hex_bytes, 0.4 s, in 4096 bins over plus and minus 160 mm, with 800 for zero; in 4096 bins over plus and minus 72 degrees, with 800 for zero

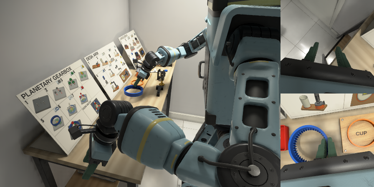R -30 514 1033, -50 87 8, 17 1 99, 6. L -159 453 349, -47 87 -12, -23 1 97, 50. Base. Camera 576, 0 49 87, 100 0 0

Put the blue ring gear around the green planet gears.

9C263F4D08557F9762FFF8008008008008008008CB800800800
